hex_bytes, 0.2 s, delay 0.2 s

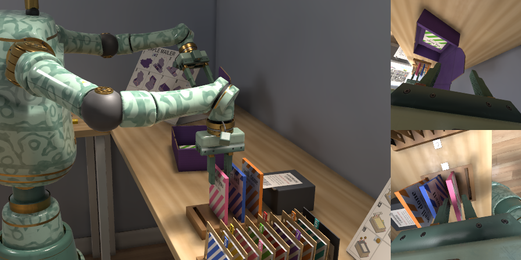R 63 519 1200, 0 100 1, -95 1 -31, 29. L 28 432 1875, 37 73 -57, 85 -1 53, 70. Base. Camera 647, 0 31 95, 100 -1 0

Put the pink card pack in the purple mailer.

8017FD7F7800800800ED98008008008008008005E0800800800
